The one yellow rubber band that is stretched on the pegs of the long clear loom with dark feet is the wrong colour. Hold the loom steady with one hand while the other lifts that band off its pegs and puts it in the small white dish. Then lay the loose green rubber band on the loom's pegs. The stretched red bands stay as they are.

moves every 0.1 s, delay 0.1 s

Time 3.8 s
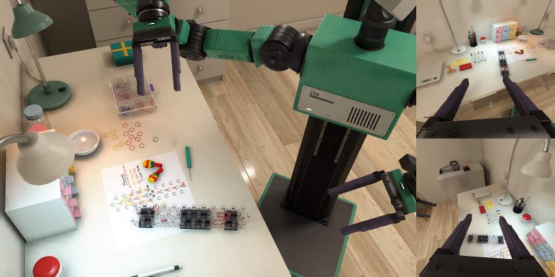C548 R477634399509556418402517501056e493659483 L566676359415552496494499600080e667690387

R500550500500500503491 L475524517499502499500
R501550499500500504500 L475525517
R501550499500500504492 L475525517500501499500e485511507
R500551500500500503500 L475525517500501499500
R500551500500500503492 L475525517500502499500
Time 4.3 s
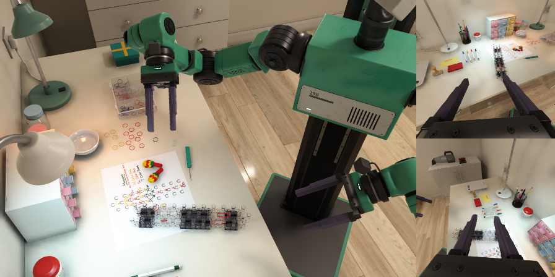C548 R476662398505555417401511501039e506681484 L552690368416553497497500600080e660695390

R500550500500500503500 L475525517500502498500
R500550499500500503492 L475525517
R500551499500500503500 L475525517500501499500
R500551500500500504500 L476525516500502499500
R500549500499500504500 L477523515
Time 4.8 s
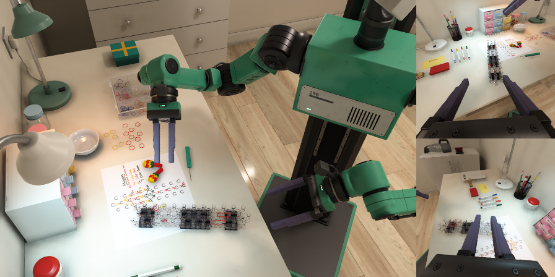C548 R475690397502555417400505501023e523692487 L537704377417556500500500600080e651699393

R501548499499500503500 L478522514500501499500
R501544499500500503500 L480520513500501499500
R500540500500501503500 L482517512500501499500e485505508
R500534500 L485515511e486505508
R501529500 L487513510e489504507
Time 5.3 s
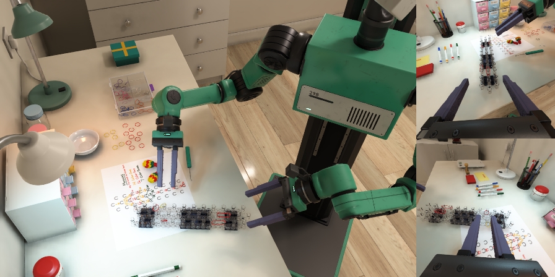C548 R475713397499554416400500502023e534697486 L526714383418557501502500600080e643702397

R501519500 L492508507
R501508500 L497503503
hold
hold
L502499500
hold
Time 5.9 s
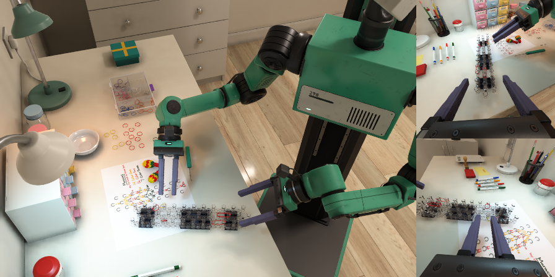C548 R475719397499554416400500502023e535698486 L524717385418557501501500600080e641703398

hold
R501497501 L502498500
hold
L502499500
hold
hold
